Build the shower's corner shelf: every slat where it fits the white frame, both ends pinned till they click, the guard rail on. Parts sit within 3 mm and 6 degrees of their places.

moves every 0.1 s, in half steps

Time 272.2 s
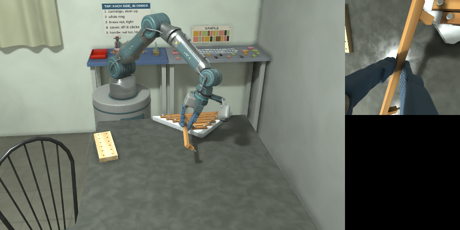C528 R513688568462592497592539506015e478587632

R504498583495442525500
R503502581492442524500
R505502580491440522500
R505502580488440521500
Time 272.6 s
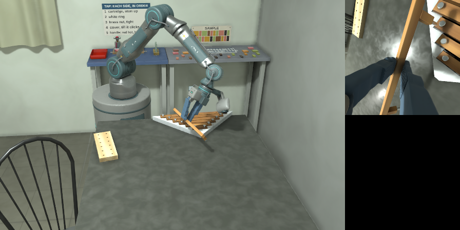C528 R514688585452584474574555539015e481580647

R505500580486440521500
R506502580485440519500
R509502580483442515500
R509502580482442513500
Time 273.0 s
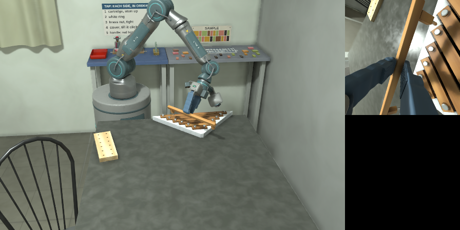C528 R516689601458573446545568557015e482574662

R509500580479440511500
R511500580478440509500
R513502583477440507500
R514500580476442505500
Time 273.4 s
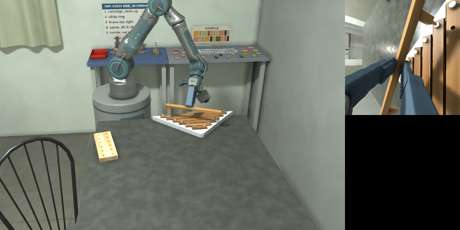C528 R519690617482560422515580558015e481571676

R511500575479446502500
R510500564482454500500
R508500547487466500500
R506500530491478500500
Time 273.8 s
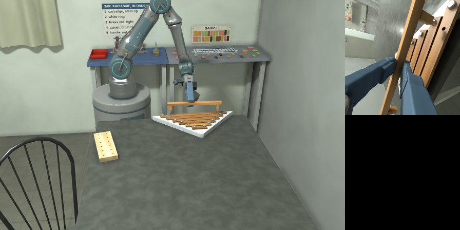C528 R521690631508548413496587548015e482571687

R500498513
R498498505
hold
hold
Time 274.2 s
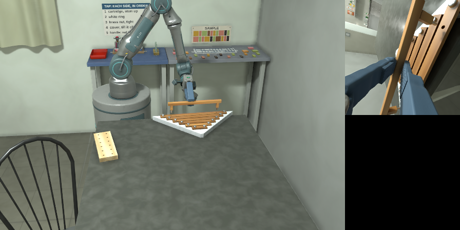C528 R522691632512547413494588547015e482571688

hold
hold
R495498498
R494498496
hold
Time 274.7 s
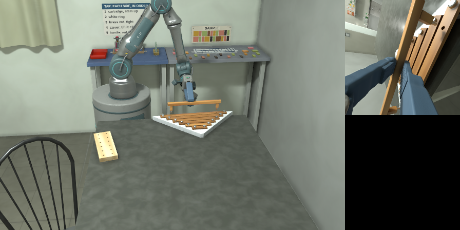C528 R521691632512547413494588547015e482571688

hold
R498496501
hold
R498498501
R497504504
R498508505
R496508506
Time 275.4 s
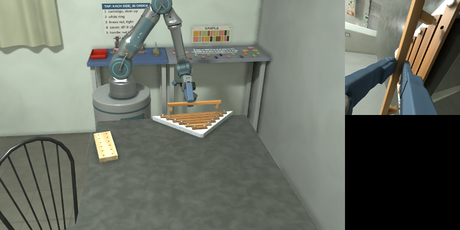C528 R521691632512547413494588547015e483572688

R496508504499500498500
R495508503
R496510502
R498510501
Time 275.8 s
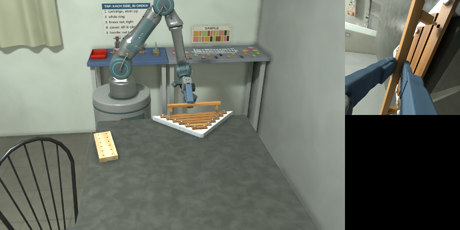C528 R521694633512547412495588546015e486573689

R499508503
R499506503
R497506504
R496508502
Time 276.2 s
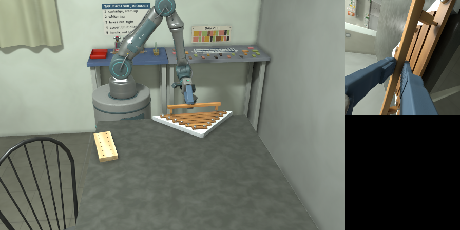C528 R521695633512546412496589546015e487575689

R496508502
R497510504
hold
hold
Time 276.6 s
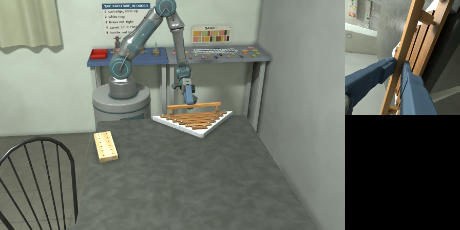C528 R521696633512545412497589545015e488575689

R499498498501500502500
hold
hold
R496498500501498502500
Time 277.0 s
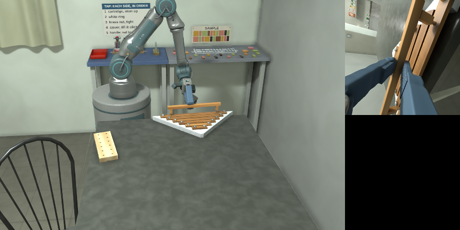C528 R521696633512545412497589545015e488575689

hold
hold
hold
R497496499502498504500
